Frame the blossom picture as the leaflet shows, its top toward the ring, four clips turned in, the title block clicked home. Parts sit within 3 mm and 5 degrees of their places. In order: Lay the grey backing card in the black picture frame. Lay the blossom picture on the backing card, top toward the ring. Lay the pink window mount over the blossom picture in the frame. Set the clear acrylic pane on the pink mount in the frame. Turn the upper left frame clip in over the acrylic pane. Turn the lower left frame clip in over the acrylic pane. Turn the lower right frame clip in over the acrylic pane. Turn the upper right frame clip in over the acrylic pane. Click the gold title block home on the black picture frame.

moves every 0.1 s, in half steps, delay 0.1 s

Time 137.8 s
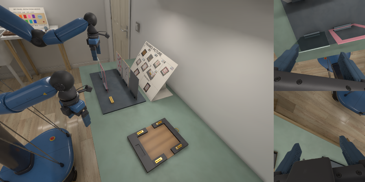C541 R439627342502600501410501544094e363594331 L436602460502600500501500400094e361568441

hold
R500494500 L500494500
R500480500e500482500 L500480500e500482500
R500468500e498466500 L500468500e500466500
R498466500e498462500 L498466500e498464500
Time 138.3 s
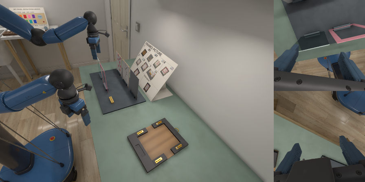C541 R439624342502600501410501544094e363592332 L436599460502600500501500400094e361567441

R498478500e498476500 L498478500e498476500
hold
hold
hold
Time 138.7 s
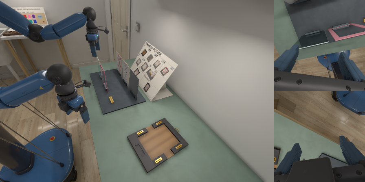C541 R439620342502600501410501544094e363587331 L436595460502600500501500400094e361561441

hold
hold
B501500500
B504499500
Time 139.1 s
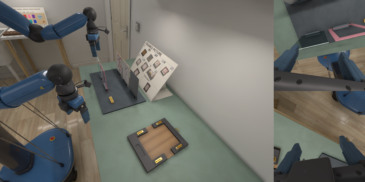C541 R439620342502600501410501544094e363587332 L436596460502600500501500400094e361561441

B509497500
B515495500
B519494500
B523494499
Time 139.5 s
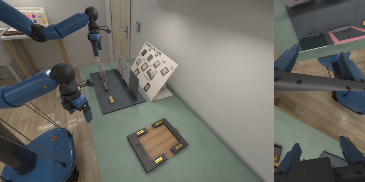C541 R443620343502600501410501544094e367587332 L440595461502600500501500400094e365561442

B527493499
B530491500
B531490500
B532491499
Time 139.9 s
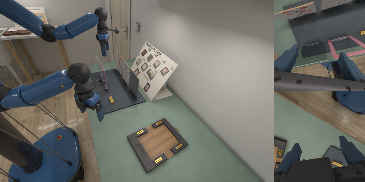C541 R456620345502600501410501544094e378587335 L453596464502600500501500400094e377561444

B532491499
B532491500
B531491500
B529492499
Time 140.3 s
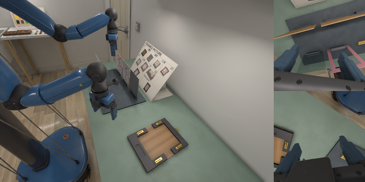C541 R469620347502600501410501544094e393587337 L466596466502600500500500400094e391561447

B526492499
B522493500
B517495500
B512497500
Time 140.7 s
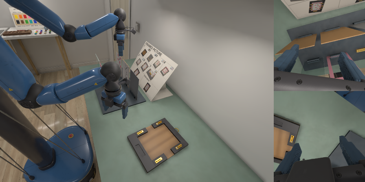C541 R482620350501600501410501544094e404587340 L480596469502600500500500400094e403561449

B508498500
hold
R496498500 L496498500
hold
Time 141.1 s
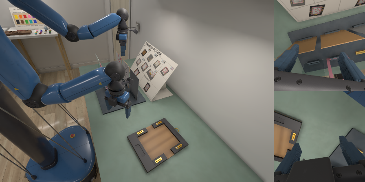C541 R485620350501600501410501544094e408587340 L482596469502600500500500400094e407561450

hold
hold
hold
hold
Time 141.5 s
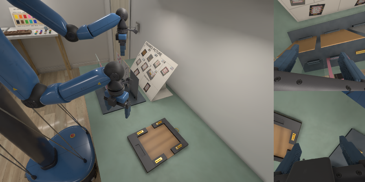C541 R484620350502600501410501544094e408587340 L482595469502600500500500400094e407561450

hold
hold
R500498500500500498460 L500498498500502500460
R506496497505494492460 L505496492498508496460
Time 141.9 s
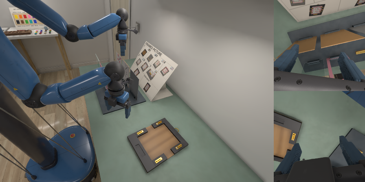C541 R484620350502600501410501544094e408587340 L482596469502600500500500400094e407561450

R514496495509490487460 L512492483497516494460
R519492494512484481500 L516488475495526492500
R523488494514480475460 L521484470493532487460
R523488494514480473473 L519484466493532487470
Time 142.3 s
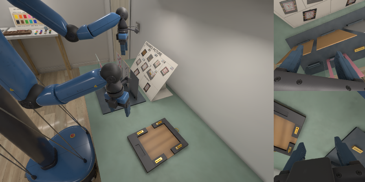C541 R488619349513599509407509536064e406587340 L485594465507600497485498401067e407561449

R520486496514478473500 L517484465493532487500
R520486498512478473500 L517482465493534487500
R520484498512478473500 L515482465493534487500
R516484497512478473500 L513482463493534489500
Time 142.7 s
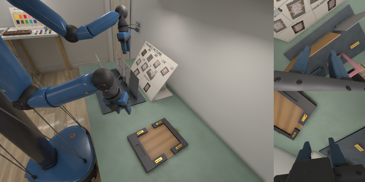C541 R493616349530593522406525522044e400588339 L489590457515598489460495408044e407561448

R516484499513478471500 L511484463491534489500
R514486501513478471500 L511484461491534489500
R512486501512478473500 L509488461493534489500
R510486501512480473500 L510492459493534489500
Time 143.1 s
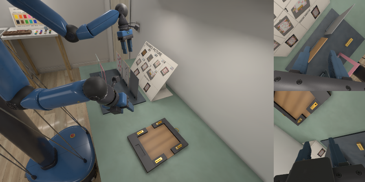C541 R496613349543582537410543510044e395588339 L492587449518596479437495422044e408561447

R510488501512480473500 L512498455493534489500
R510490503513480471500 L514508451493534489500
R508490503513480471500 L515520445493532489500
R506490505513482471500 L520538437493532491500
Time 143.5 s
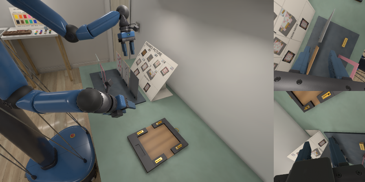C541 R498610349553568552421561501044e392588339 L495587439519593469419497441044e409560445

R504490504515482471500 L520556435493528491500
R504492502515482471500 L517558445495520494500
R502492502513484469500 L511550463498510496500
R500490504513484469500 L506528480
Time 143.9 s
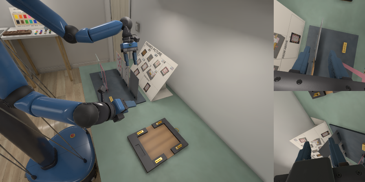C541 R499608350557549566436577498044e391588340 L498599426517591462410499457044e410560441

R498490504515484469500 L500510496
R498490504515486469500
R496490504515488469500
R496490504513488467500
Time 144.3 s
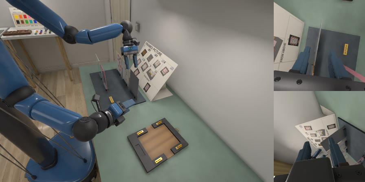C541 R499606350559527576456590501044e392588340 L499601425518591462409500458044e410560440

R494490503513488467500
R492488503515488469500
R492486503513490467500
R490484503513492467500
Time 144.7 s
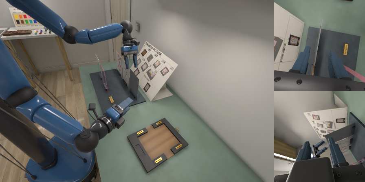C541 R497604351556504583479597509044e394588339 L499601425518591462409500458044e410560440

R488484505513492467500
R486484505513490467500
R484484505513490465500
R484484505513492465500
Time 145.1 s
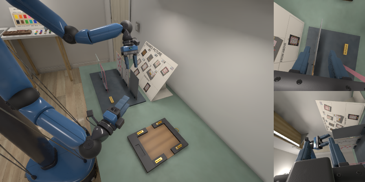C541 R495600352548483586504598518044e397588337 L499601425518591462409500458044e410560440

R481482506511494467500
R479482508511494467500
R477482508513492467500
R477482506513492465500
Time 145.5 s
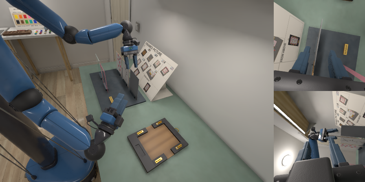C541 R490597353537463585528592527044e401588335 L499601425518591462409500458044e410560440

R477482506513494467500
R479486506510494473500
R484488505508496479500
R490494503505498488500
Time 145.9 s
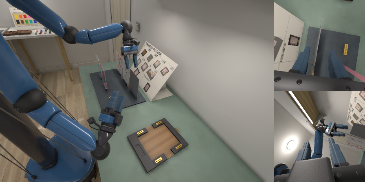C541 R486593355523449583546581537044e406587334 L499601425518591462409500458044e410560440

R496498502
hold
hold
L503518490
L506538482500502500484
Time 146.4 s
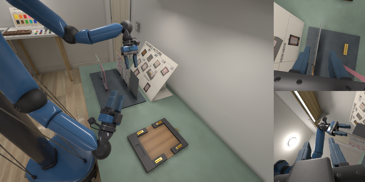C541 R485593355521447582549578538044e407587334 L499601425518591462409500458044e410560440

L506550476
L508552477500500500500
L508548479
L507536485
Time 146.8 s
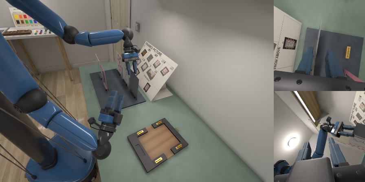C541 R485593355521447582549579538044e407587334 L500612420517591461409500458028e410560438

L505520490
hold
hold
L498500502500500500472
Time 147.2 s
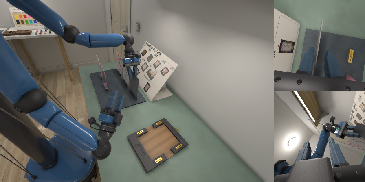C541 R485593355521447582549579538044e407587334 L502617418517591462409500458028e411559437

hold
hold
hold
hold
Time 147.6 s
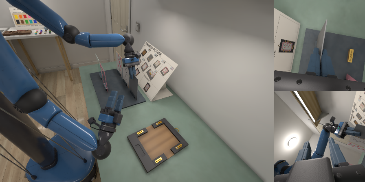C541 R485593355521447582549579538044e407587334 L501617418517591462409500458007e411559437

hold
hold
hold
L498474498
L498446496498500502500
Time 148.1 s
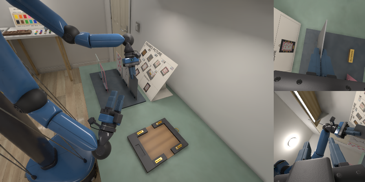C541 R485593355521447582549579538044e407587334 L501616418518591462409500458005e411559437

L497420488494496505500
L492404475487492511500
L489396465481488516500
L486400459476486522500
